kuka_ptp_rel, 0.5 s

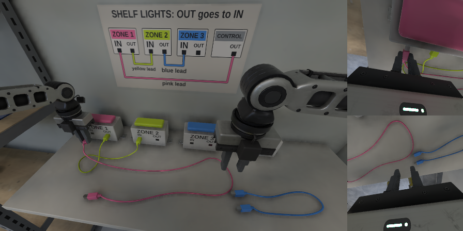R joints 96 50 -88 129 97 -92 88, 330 -161 145, 0 0 -100, -17 -99 0, 28. L joints 95 43 -113 68 103 -74 11, 543 322 45, -1 -2 -100, -18 -98 2, 15. Torso joints 362. Base. Head -3 36. Camera 127 -5 451, 81 -4 -59, -5 -100 0

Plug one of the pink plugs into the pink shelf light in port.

L: PTP_REL {A1 -1.19, A2 -2.97, A3 1.04, A4 -5.63, A5 0.85, A6 -0.89, A7 -3.01}
L: GRIP(0.0)
